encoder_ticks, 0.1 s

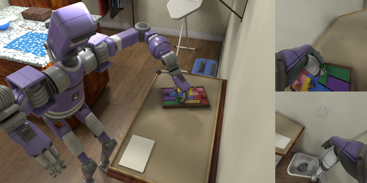R joints 117 87 -43 125 -86 98 -143, 378 -339 298, 0 0 -100, 100 0 0, 96, tips 15 -12 123, 21 106 124, 4 106 125, -13 107 122. L joints 121 84 -99 116 72 -49 27, 489 337 63, 0 0 -100, -98 21 0, 18, tips 16 -29 124, 24 -62 125, 6 -62 124, -10 -43 56. Torso joints 410. Base. Camera 818 -436 854, -47 58 -67, 81 59 -5
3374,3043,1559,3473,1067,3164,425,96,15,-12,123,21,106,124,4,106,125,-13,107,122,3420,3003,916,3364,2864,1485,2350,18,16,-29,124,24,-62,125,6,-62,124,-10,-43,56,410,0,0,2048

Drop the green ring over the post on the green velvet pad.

3374,3043,1559,3473,1067,3164,425,96,15,-12,123,21,106,124,4,106,125,-13,107,122,3405,3001,910,3363,2847,1502,2361,4,16,-39,122,23,-57,125,6,-60,124,-10,-43,56,410,0,0,2048
